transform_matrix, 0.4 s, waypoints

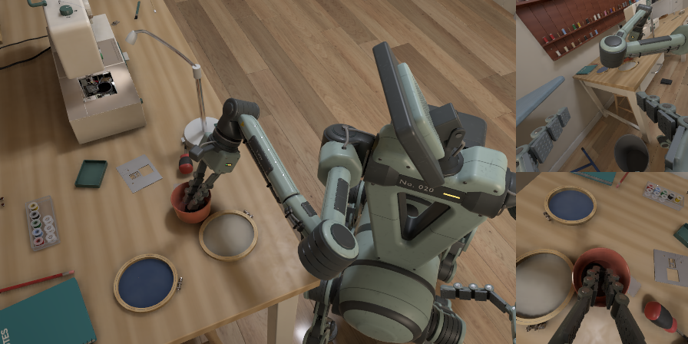R 307 -494 37, 47 -32 -82, -56 -83 1, 11. L 460 47 163, 12 -95 -30, -97 -6 -22, 116. Camera 848 -110 913, -59 -24 -77, -37 93 -1
right matrix: 0.683 -0.557 0.472 0.307 -0.453 -0.830 -0.325 -0.494 0.573 0.008 -0.819 0.037; gripper: 0.011
left matrix: -0.188 -0.975 0.119 0.460 -0.314 -0.055 -0.948 0.047 0.930 -0.216 -0.296 0.163; gripper: 0.116

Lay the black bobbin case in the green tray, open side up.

right matrix: 0.667 -0.586 0.460 0.302 -0.475 -0.810 -0.342 -0.500 0.573 0.010 -0.819 0.092; gripper: 0.008
